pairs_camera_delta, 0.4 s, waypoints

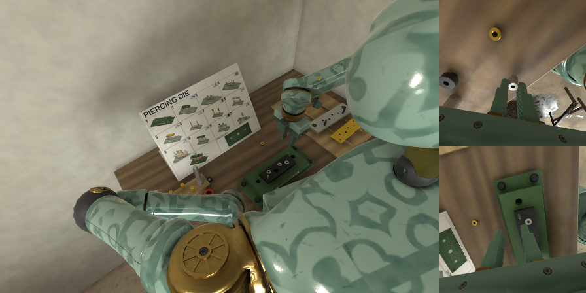R 236 -24 804, 11 59 80, 57 62 -54, 26. L 27 307 710, 2 74 67, 89 29 -35, 15. Base. Camera 779, -12 -60 -79

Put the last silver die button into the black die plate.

R: position x=+1 y=-107 z=+94 rotation rx=-0.3 ry=+0.1 rz=+0.0 | L: position x=+72 y=-137 z=+9 rotation rx=+2.1 ry=+11.3 rz=+15.6 grip=-15
